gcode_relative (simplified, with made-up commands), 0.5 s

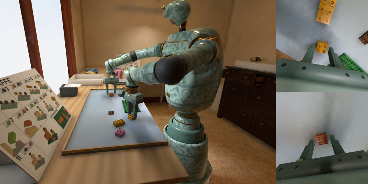R 525 -232 39, 0 0 -100, 95 30 0, 48. L 419 154 38, 0 0 -100, 49 -87 0, 40. Base. Camera 526 848 377, -18 -94 -30, -98 18 3

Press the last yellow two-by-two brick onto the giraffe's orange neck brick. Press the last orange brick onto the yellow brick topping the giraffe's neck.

T1 G91 G1 X-0.3 Y0.4 Z-10.4
T2 G91 G1 X-0.1 Y0.2 Z-10.4
